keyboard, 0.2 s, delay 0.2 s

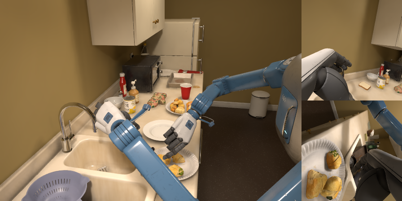R 68 664 916, -66 74 13, -21 -1 -98, 69, tips 22 4 176, 21 129 178, 9 62 106, -14 57 94, -30 55 85. L -137 449 862, 15 54 82, 80 42 -43, 136, tips 21 15 175, 30 -148 177, 6 -149 178, -18 -150 173, -40 -147 146. Camera 759, -1 40 91, 100 3 0

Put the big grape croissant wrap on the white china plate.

R> a7 f20 w2
